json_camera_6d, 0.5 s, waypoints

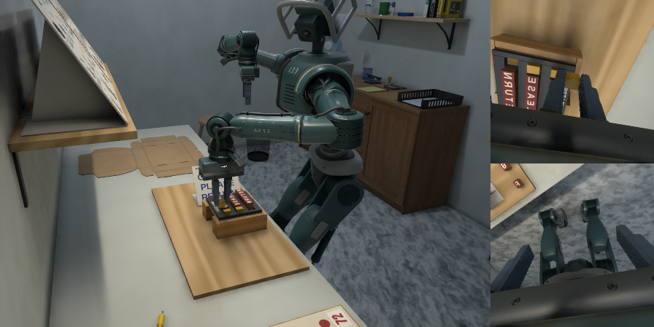R 5 -247 1471, -1 92 39, -7 -38 92, 110. L -64 97 1057, -2 92 38, -93 12 -34, 19. Base. Camera 628, 1 -92 -39
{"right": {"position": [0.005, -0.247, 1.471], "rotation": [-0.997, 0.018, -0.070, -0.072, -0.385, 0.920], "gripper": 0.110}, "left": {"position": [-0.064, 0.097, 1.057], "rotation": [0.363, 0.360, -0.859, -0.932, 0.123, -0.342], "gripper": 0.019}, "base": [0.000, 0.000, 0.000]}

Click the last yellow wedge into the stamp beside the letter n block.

{"right": {"position": [0.004, -0.247, 1.470], "rotation": [-0.997, 0.018, -0.071, -0.072, -0.385, 0.920], "gripper": 0.110}, "left": {"position": [0.016, 0.094, 1.099], "rotation": [0.363, 0.363, -0.858, -0.932, 0.131, -0.339], "gripper": 0.010}, "base": [0.000, 0.000, 0.000]}
